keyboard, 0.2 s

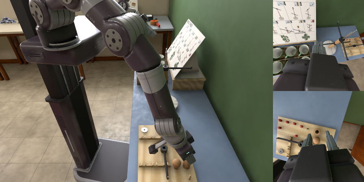R 164 576 386, 40 90 15, 37 0 -93, 48. L 84 316 989, 73 63 -25, -32 0 -95, 4. Base. Camera 686, -2 58 81, 100 4 0

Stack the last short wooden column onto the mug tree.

R> w1 L> z3
